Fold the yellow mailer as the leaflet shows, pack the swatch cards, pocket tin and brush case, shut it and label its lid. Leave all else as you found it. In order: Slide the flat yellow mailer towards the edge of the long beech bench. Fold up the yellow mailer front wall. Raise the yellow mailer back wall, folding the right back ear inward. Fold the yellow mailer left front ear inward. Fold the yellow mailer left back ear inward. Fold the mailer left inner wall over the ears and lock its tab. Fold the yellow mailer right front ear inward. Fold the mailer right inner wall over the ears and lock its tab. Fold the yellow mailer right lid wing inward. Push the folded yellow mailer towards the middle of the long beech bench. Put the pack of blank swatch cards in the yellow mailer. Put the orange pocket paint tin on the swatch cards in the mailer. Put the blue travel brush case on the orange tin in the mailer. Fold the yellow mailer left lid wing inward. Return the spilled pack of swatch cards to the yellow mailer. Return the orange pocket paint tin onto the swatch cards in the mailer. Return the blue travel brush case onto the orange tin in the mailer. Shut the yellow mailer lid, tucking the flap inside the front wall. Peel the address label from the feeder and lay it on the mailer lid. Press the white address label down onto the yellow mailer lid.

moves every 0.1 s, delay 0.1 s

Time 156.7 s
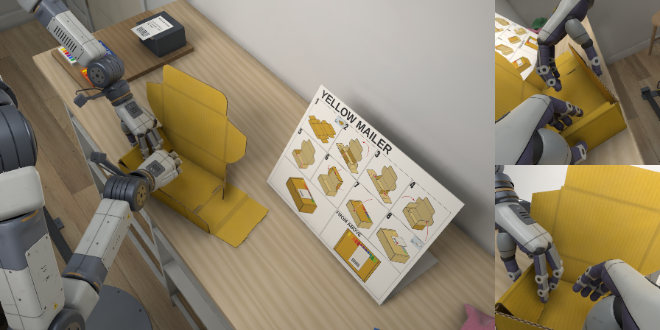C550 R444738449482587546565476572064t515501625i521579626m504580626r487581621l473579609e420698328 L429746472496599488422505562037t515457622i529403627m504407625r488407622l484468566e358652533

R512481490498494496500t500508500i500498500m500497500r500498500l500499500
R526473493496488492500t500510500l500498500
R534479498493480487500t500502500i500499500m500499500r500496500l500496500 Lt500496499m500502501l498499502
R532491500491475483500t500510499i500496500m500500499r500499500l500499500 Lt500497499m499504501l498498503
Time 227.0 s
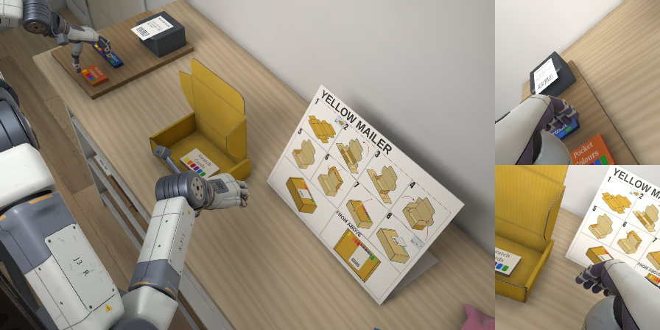C550 R484724415486597520582500557086t515496625i521597626m504597625r488598621l473595607e459668309 L386734549501600500422501438084t515503624i521404626m504404625r487403622l473404607e293654510

hold
hold
L496507505500499501500t500494500i500504500m500505500r500504500l500505502
L492515510
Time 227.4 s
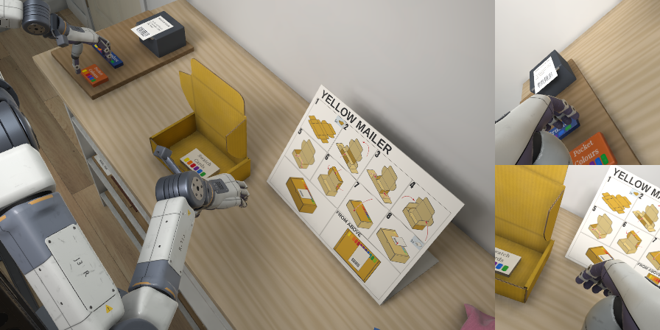C550 R484724415486597520582500557086t515496625i521597626m504597625r488598621l473595607e459669309 L385734549501600500422501438084t515502624i521404626m504404625r487403622l473404607e293655510

L491521512500499500500t500494500i500504500m500505500r500504500l500505502
L493523509500499500500t500494500i500504500m500505500r500504500l499505501
L496524505t500494500i500504500m500505500r500504500l499505500
L499522501t500494500i500504500m500505500r500505500
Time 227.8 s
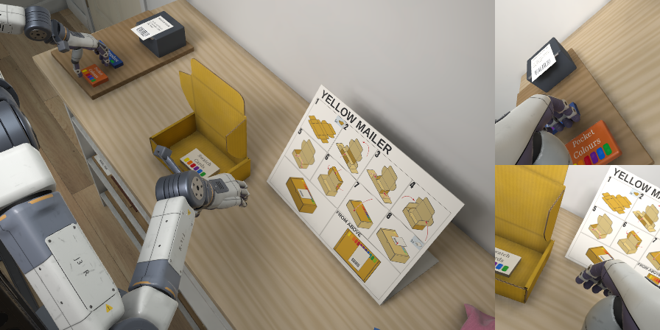C550 R484724415486597520582500557086t515496625i521597626m504597625r488598621l473595607e459669309 L382743553500600500423500437070t515495624i521410626m504411625r487409622l473412609e294658509

L500515500t500495500i500504500m500505500r500505500l500504500
Lt500495500i500504500m500505500r500505500l500506500
Lt500495500i500504500m500505500r500505500l500506500
Lt500496500i500504500m500505500r500505500l500505500
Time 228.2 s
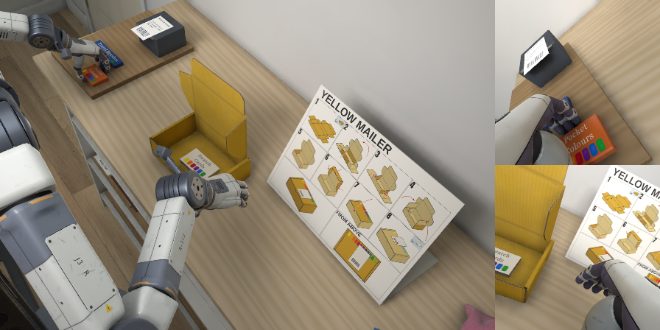C550 R484724415486597520582500557086t515496625i521597626m504597625r488598621l473595607e459669309 L382748553500600500423500437058t515488624i521415626m504417625r487415622l473419609e296662508

Lt500496500i500504500m500505500r500505500l500505500
Lt500501500i500505500m500499500r500505500l500506500
Li500505500m500499500r500505500l500505500
Li500505500r500505500l500505500
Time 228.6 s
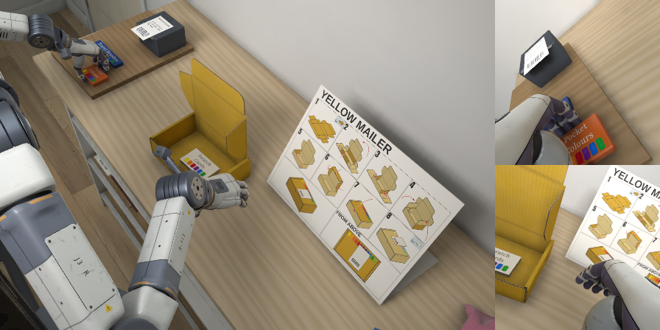C550 R484724415486597520582500557086t515496625i521597626m504597625r488598621l473595607e459669309 L382748553500600500423500436054t516488624i521419626m504419625r487420622l473426609e296662508

Lt500492500i500501500m500503500r500501500l500496500
Lt500484498i500503499m500505499r500501500
Lt501478497i500506499m500506499r500502499
Lt500482497i500508499
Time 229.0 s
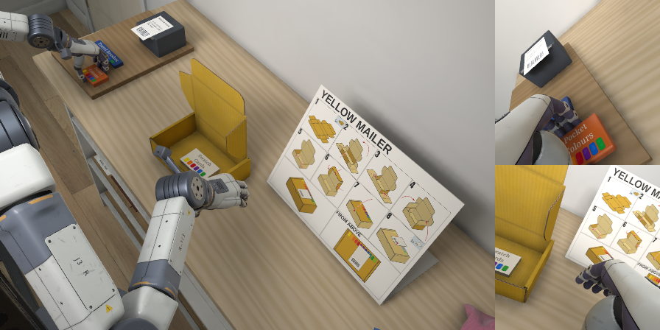C550 R484724415486597520582500557086t515496625i521597626m504597625r488598621l473595607e459669309 L382748553500600500423500436051t516486624i521420625m504420625r487421622l473423609e296662508

Lt500482497i500511499m500506499l500501500
Lr501503500
hold
L500491500i500510499l500501500
L500475500
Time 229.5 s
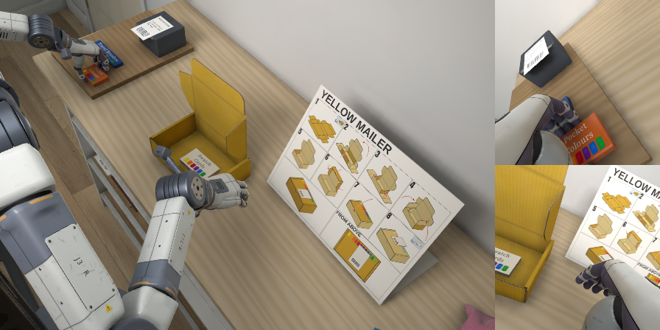C550 R484724415486597520582500557086t515496625i521597626m504597625r488598621l473595607e459669309 L382748553500600500423500436050t516485624i521420625m504420625r488421622l473424609e296662508

L500458500
L500446500
L507448490e493460514
L519460474499499500500e499485506
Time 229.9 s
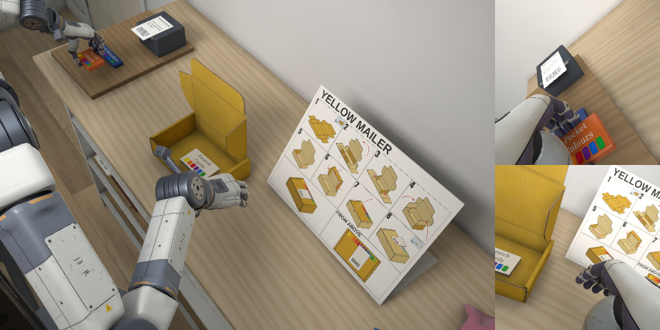C550 R484724415486597520582500557086t515496625i521597626m504597625r488598621l473595607e459668309 L382730553500600501423501436050t516485624i521420625m504420625r488421622l473424609e292651512

L530477461e505516497
L536490454500499500500e512539491
L538498451500499500500
L539500449
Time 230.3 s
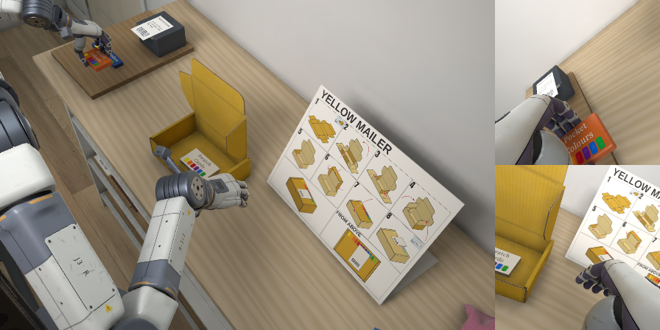C550 R484724415486597520582500557086t515496625i521597626m504597625r488598621l473595607e459668309 L394722537500600500424500435050t516485624i521420625m504420625r488421622l473424609e294653512

L539500450
L539500450500499500500
L538500450
L539500449t499482497m501506499
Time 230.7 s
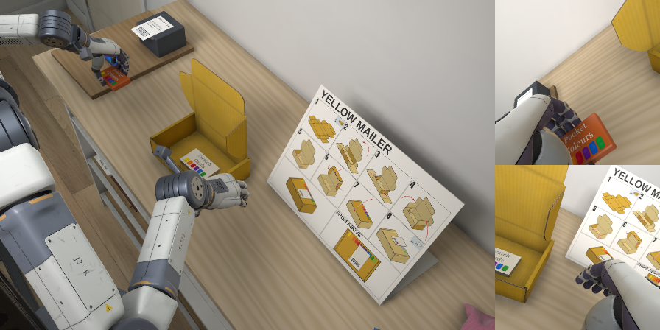C550 R484724415486597520582500557086t515496625i521597626m504597625r488598621l473595607e459669309 L410722517500600500425500434050t516485624i521420625m504420625r488421622l473424609e306675505

L538501450500499500500
L539501450
L540502450
L540504452e549524473
